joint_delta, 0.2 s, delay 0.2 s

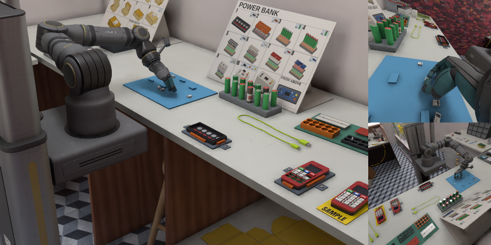R joints -91 83 -80 98 38 74 132, 440 125 18, 44 -22 -87, -44 -90 0, 0, tips 14 29 90, 15 47 92, 5 37 57. Torso joints 505. Base. Camera -500 -1088 640, 57 70 -44, 78 -63 0

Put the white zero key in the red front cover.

R501465452545477519462500t500503499i500497499m500500500 B500500500
